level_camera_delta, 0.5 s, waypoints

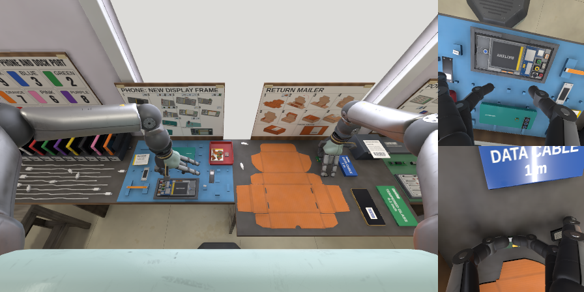R 509 720 437, -1 100 -7, -6 -7 -100, 3, tips 0 -12 129, 23 91 139, 0 9 131, -23 91 138. L -193 648 329, 1 100 -1, -99 1 -11, 61, tips 0 40 145, 23 -103 129, 0 -38 147, -23 -103 129. Base. Head 0 54. Camera 720, 0 81 59, 100 0 0

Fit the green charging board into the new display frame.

R484463495501500500497t500504498i500492504m500494496r500492505 L500500500500500500501t500499500i500500500m500499500r500500500 B500500500 E501500
